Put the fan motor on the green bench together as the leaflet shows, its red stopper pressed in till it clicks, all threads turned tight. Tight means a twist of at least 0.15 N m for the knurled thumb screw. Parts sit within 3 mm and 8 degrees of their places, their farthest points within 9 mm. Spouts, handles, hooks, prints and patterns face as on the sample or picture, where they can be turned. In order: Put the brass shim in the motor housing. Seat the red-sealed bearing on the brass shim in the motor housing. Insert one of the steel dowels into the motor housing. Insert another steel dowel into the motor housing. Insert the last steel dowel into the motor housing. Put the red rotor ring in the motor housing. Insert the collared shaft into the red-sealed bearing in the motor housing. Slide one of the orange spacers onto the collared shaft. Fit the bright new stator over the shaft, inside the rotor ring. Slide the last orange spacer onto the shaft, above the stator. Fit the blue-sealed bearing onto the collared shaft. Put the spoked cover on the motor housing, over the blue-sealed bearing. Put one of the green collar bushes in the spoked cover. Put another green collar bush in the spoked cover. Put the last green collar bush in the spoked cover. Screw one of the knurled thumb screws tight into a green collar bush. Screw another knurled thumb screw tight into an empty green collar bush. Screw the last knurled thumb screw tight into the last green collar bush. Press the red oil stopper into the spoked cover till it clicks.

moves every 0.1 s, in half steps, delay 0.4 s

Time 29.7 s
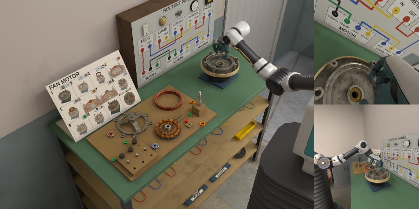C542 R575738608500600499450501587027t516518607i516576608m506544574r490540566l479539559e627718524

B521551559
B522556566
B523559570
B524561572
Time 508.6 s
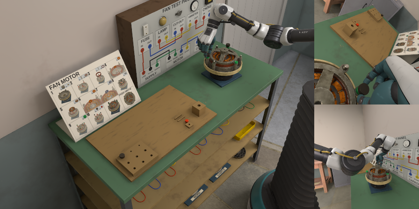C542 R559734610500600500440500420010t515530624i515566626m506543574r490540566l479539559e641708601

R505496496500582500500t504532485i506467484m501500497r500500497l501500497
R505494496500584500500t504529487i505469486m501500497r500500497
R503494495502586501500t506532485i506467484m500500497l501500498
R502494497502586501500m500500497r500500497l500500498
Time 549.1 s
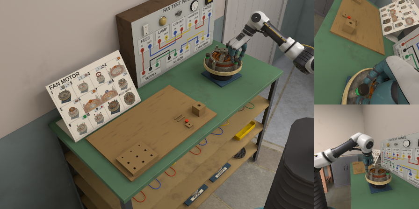C542 R594734595500600500408500461012t515528624i515567625m507544574r490541566l479539559e661707546

Rt503531486i505470486l501500497
Rt503532485i505469485m500500497r500500497l501501497
Rt503533485i505468485m500500497r500500497l501501498
Rm500500497r500500497l501500498
R502496497500510500500t505533485m500500497r500500497l500500498
R503496499500540500500m500500497r500500497l500500498
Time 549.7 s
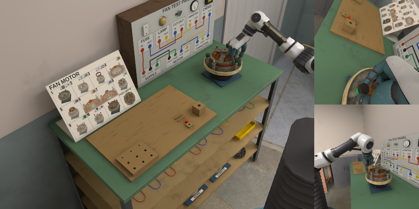C542 R594734595500600500408500461007t516532624i516564625m507544571r490541564l479539558e661707546

R503496499500568500500
R502496497502584501500t506533485m500500497r500501497l500501498
R502496497502586501500
R501496498502586501500
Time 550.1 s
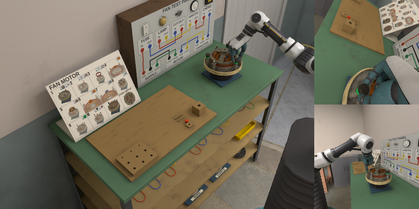C542 R594735594500600500407500463007t514532624i516563625m507544568r490540561l479540555e662707546

R501496498500586500500m500501498r499501499l500501499
R499496497500586500500
R499496497500586500500
R499496497502586501500
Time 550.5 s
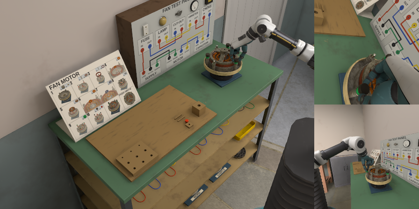C542 R594735594500600500401500514006t514532624i516564625m507544564r490541557l479541552e678708545

R501496498502586501500
R501496498501586498500
R501496498501584498500
R499496497501584498500
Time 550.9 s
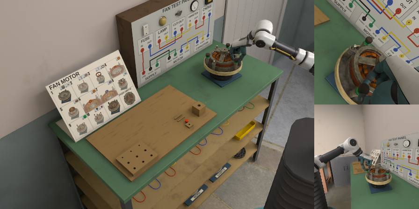C542 R594735594500600500426500567007t514532624i516564625m507545563r490542556l478542551e677715540

R501496498501574498500t504523492i503479492
R501494498499546497500t501506499i500495499
Rt501499500i500502500
R502496497t501497500i500504500
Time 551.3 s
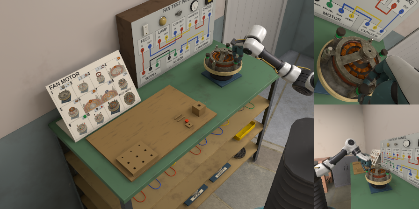C542 R594735594499600500477500597007t514532624i516563625m507545563r490542556l478542551e657728531

R502496497
hold
R499496497500488500500i500498500
R500498500500454500500t500497500i500499500m500499504r500500502l500499501
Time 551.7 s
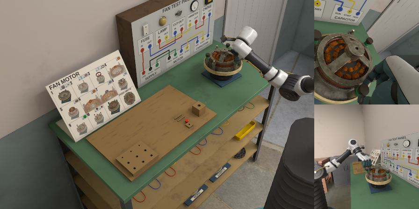C542 R594734594500600500512500599009t514530624i516564625m507545563r490542556l478542551e644729526

R502498501500420500500i499500500m500498507r500499504l501498505
R503496499500404500500m500498507l500499503
R502494497499400502500i499501500m499500506r501497504
R500494496499398502500i500501500r500498503l501498503
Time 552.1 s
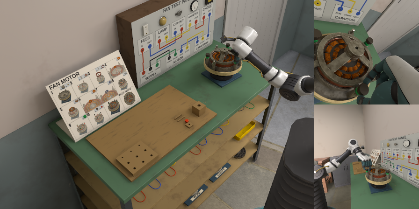C542 R594734594500600500509500600013t515528624i516567625m507545563r490542556l478542551e645729526

R499494494499400502500m500500502r500499503l501498503
R499494494499404502500m500500502l501499503
R498496496499406502500r500500502
R498496499499410502500m500501502r500501502l500500502
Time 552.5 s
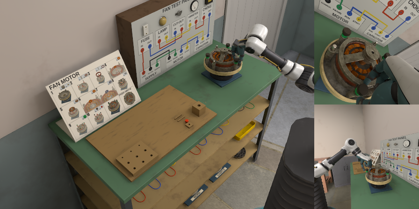C542 R595735595501600500451500587015t515525624i515567625m507543570r490540561l478540555e667723535

R498496499499410502500
R498496499499406502500r500501501
R498496499499406502500
R498494496499432502500
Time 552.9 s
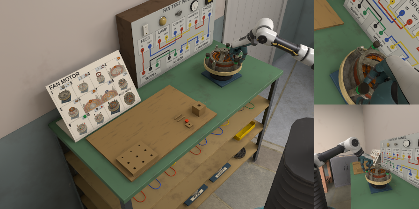C542 R595735594501600500407501537015t515525624i515568625m506543573r490539564l479539558e680709543

R499494494502468501500
hold
hold
R502496497500500500500
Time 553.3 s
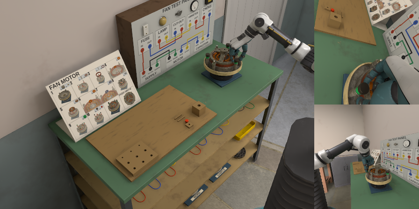C542 R594735595500600500403500474016t515525624i515568625m506544574r490540566l479539560e666708546

hold
hold
hold
Rt500504500i499498500
